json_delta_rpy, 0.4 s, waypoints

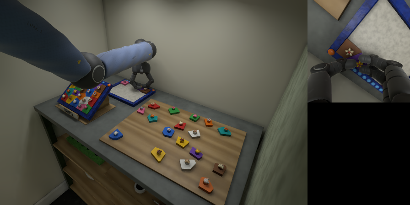R 952 -374 27, 1 1 -100, -27 96 1, 4, tips 0 -17 158, 15 9 159, -15 11 160. Base. Camera -20 -671 563, 82 18 -54, 23 -97 2

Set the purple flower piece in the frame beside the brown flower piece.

{"arm": {"position": {"x": 0.4, "y": -0.1, "z": 0.8}, "grip": 0.07, "thumb": {"thumb_x": 0.0, "thumb_y": -4.2, "thumb_z": -0.3}, "index": {"index_x": 0.0, "index_y": 3.6, "index_z": 0.2}, "middle": {"middle_x": 0.0, "middle_y": 3.9, "middle_z": 0.3}}}
